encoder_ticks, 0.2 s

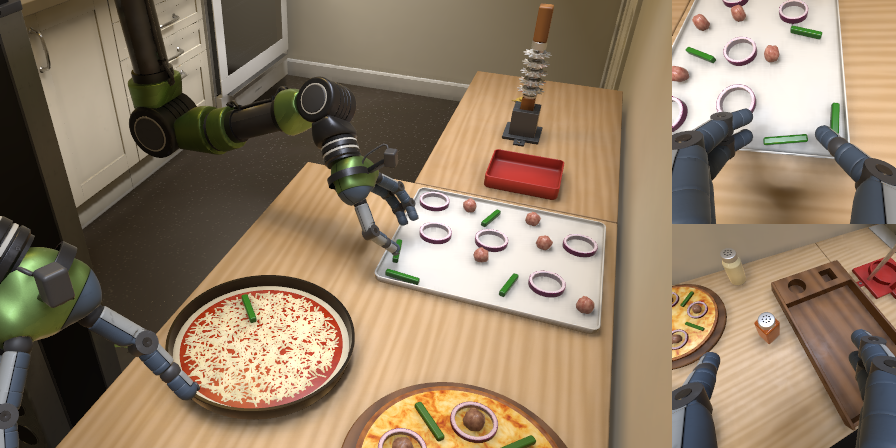R joints 43 9 137 50 -110 87, 472 -453 1027, 58 -35 -74, -42 -90 10, 126, tips 0 -75 146, 12 74 147, -12 74 147. L joints -5 -2 115 34 -76 79, 579 130 851, 65 6 -75, -3 -99 -11, 62, tips 0 40 145, 12 -39 147, -12 -39 147. Torso joints 561. Base. Camera 741 -688 1439, -26 78 -57, 95 32 0
2540,2146,3607,2616,791,3040,126,0,-75,146,12,74,147,-12,74,147,1987,2027,3358,2437,1180,2952,62,0,40,145,12,-39,147,-12,-39,147,561,0,0,2048

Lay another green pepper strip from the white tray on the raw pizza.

2540,2146,3607,2616,792,3040,126,0,-75,146,12,74,147,-12,74,147,1987,2024,3351,2439,1188,2945,62,0,40,145,12,-39,147,-12,-39,147,561,0,0,2048
